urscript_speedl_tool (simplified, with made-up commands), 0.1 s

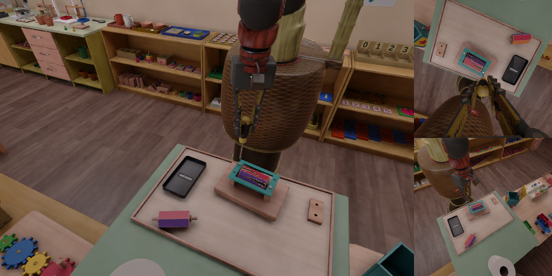R 99 369 481, 0 100 0, -100 0 0, 24. Camera 1312, 0 65 76, 100 0 0

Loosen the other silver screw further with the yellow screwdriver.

speedl(in_tool([0.007, -0.002, 0.015, 0.00, 0.00, 0.00]), a=5)
rq_move(226)
